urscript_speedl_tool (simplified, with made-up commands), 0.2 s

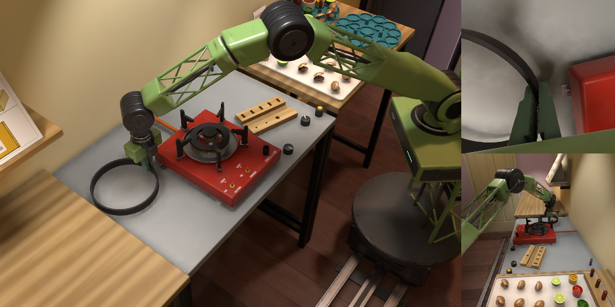R -253 1163 1041, 1 100 1, 62 -2 79, 6. Base. Camera 1998, 0 72 69, 100 0 0

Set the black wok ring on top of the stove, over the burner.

speedl(in_tool([0.003, 0.002, -0.206, 0.00, 0.00, 0.00]), a=5)
rq_move(255)
set_base([0.000, 0.000, 0.00])
